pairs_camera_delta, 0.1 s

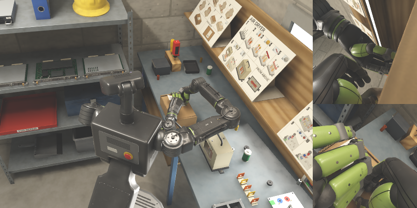R 173 -12 1787, 0 79 62, -46 -55 70, 16, tips 15 31 124, 21 62 125, 4 62 125, -13 63 122, -27 65 109. L 108 -29 1747, -20 -43 88, -62 76 22, 25, tips 19 -24 125, 21 -64 125, 4 -64 125, -13 -64 122, -27 -67 109. Base. Camera 2121, 4 -74 -67

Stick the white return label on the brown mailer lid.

R: position x=+1 y=+3 z=+2 rotation rx=-0.4 ry=+0.2 rz=-0.2 grip=+2 thumb thumb_x=+0 thumb_y=+0 thumb_z=+0 index index_x=+0 index_y=+2 index_z=+1 middle middle_x=+0 middle_y=+1 middle_z=+1 ring ring_x=+0 ring_y=+1 ring_z=+0 little little_x=+0 little_y=+0 little_z=+0 | L: position x=-24 y=+3 z=-7 rotation rx=+0.1 ry=-0.1 rz=+0.0 grip=-3 thumb thumb_x=-5 thumb_y=-3 thumb_z=+0 index index_x=+0 index_y=+0 index_z=+0 middle middle_x=+0 middle_y=+0 middle_z=+0 ring ring_x=+0 ring_y=+0 ring_z=+0 little little_x=+0 little_y=+1 little_z=+0
